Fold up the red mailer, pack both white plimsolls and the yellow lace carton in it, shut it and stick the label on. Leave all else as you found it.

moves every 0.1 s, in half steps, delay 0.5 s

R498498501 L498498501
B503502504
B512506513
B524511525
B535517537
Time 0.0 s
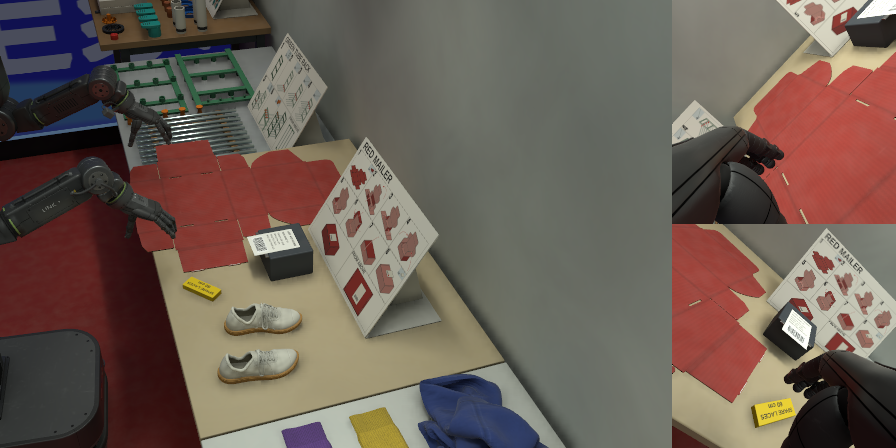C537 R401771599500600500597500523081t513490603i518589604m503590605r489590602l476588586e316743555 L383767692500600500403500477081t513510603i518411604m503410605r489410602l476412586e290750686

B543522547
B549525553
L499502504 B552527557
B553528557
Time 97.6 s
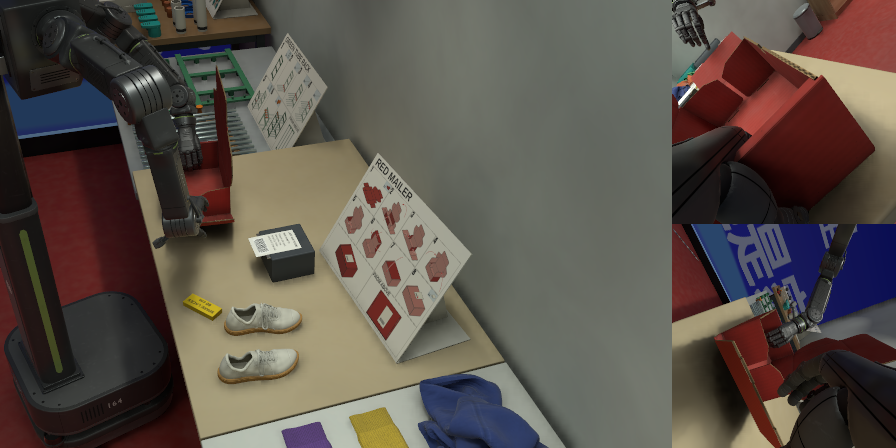C537 R427777616531585543464469588050t512508604i518571605m504571605r490571603l477573592e411674583 L401805721503600502477499597012t514477604i518453603m504452604r490455602l476454591e345719775

R492554555521490514500
R486530582521488521500
R482506594519488526500m500501500
R480486596515492529500
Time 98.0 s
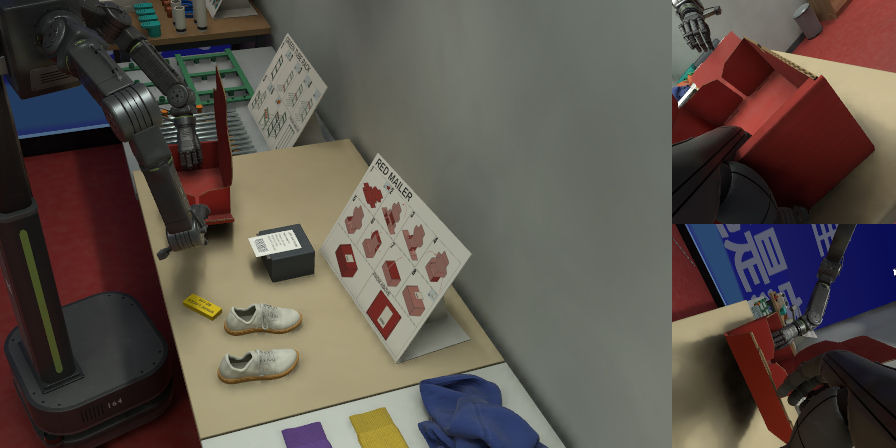C537 R428785614528582550461462584050t512508604i518571605m504571605r490571603l477573592e402691578 L401805721503600502477499597012t514477604i518453603m504452604r490455602l476454591e345719775

R480474596514494531500
R480470588512494532500m500501501
R481470579510496531500
R482472575505498528500
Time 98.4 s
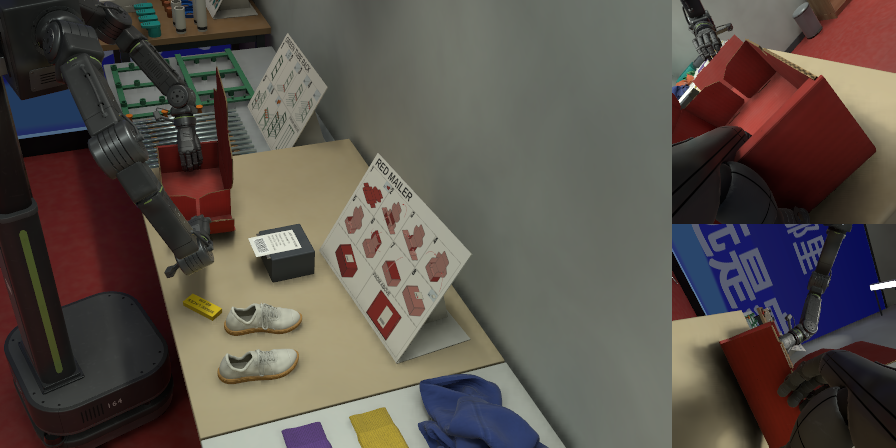C537 R426793623516577562460448575050t512508604i518571605m503570605r490571603l477573592e397706581 L401805720503600502477498597013t513478605i518453603m504452604r490455602l476454591e345719775

R482476577502498525500
R479484580498500521500i500501500m500499499
R480494582493500517500
R480504578483500512500
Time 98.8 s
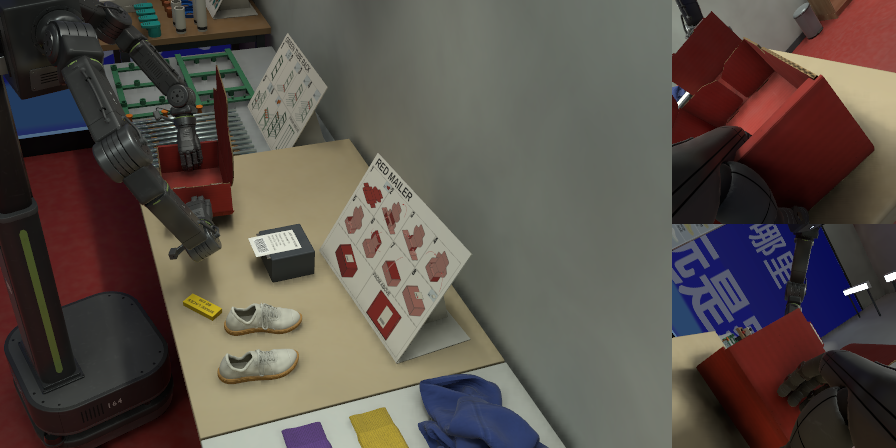C537 R421788640499572569468434568050t512508604i518570605m503571605r490571603l477573592e399708583 L401805721503600502477499597012t513477605i518453603m504452604r490455602l476454591e345719775

R484512568472500505500i500501500
R487520552464500499500
R491524538460502492500m500501501
R496528527457500491500
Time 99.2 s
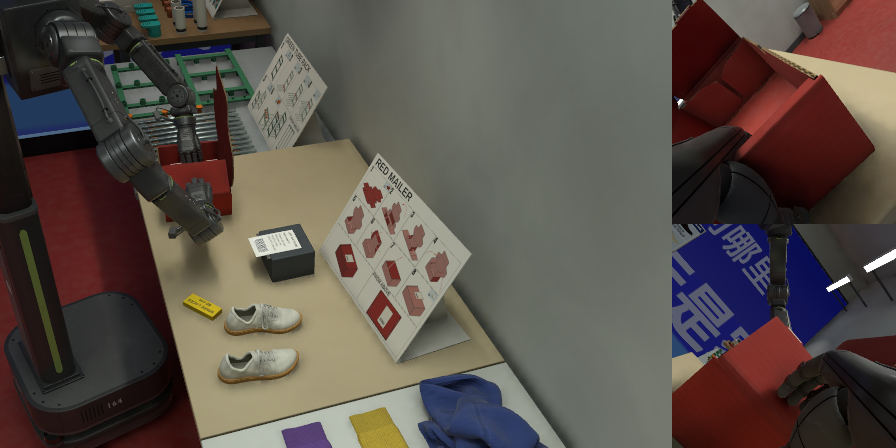C537 R417784654488571570478430568050t512508604i518570605m503571605r490571603l477573592e400709584 L401805721503600502477499597012t513477605i518453603m504452604r490455602l476454591e345719775

R497528518457500489500m500500501
R500530513457500489500i500499500
R500532513457500489500m500499501
R500536513455500489500
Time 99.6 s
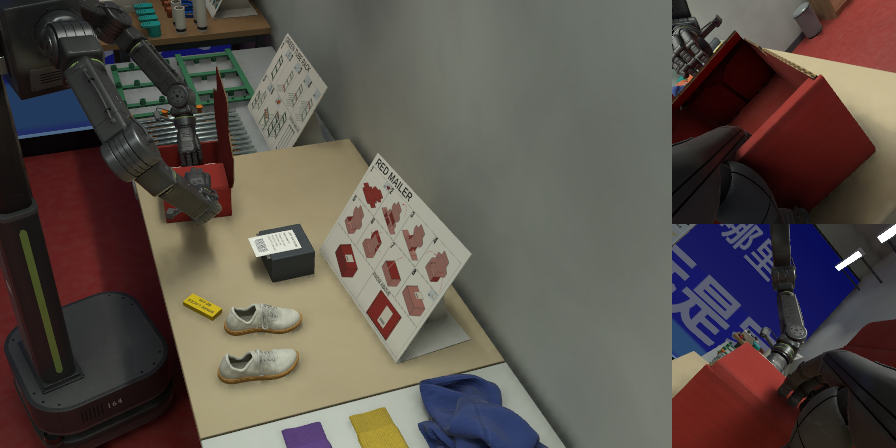C537 R414786664485579559480439577050t512508604i518571605m503570604r490571603l477573592e402708585 L401805720503600502477498597013t513478605i518453603m504452604r490455602l476454591e345719774

R503536510457502489500
R506534494461502489500
R510532480467500489500m500498500
R508522479477500495500i500498501
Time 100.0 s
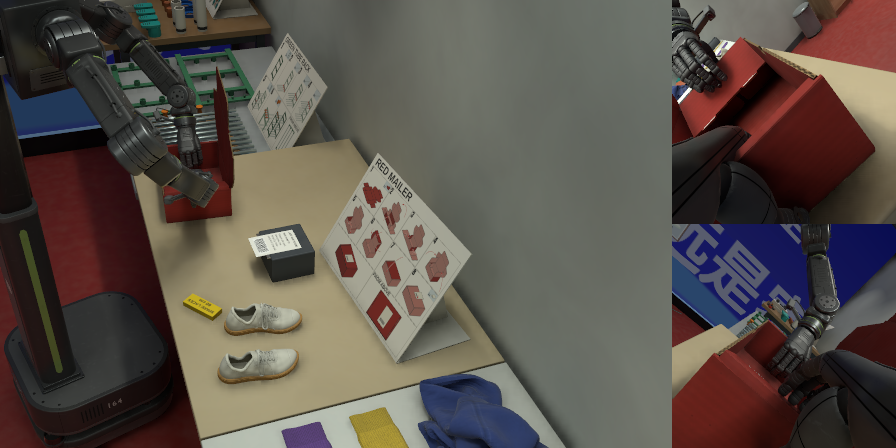C537 R413792666491594533476466591051t512508604i518572605m503572605r490571603l477573592e407705587 L401805720503600503477498597012t513478605i518453603m504452604r490455602l476454591e345719774

hold
Rm500498499
hold
Ri500498499
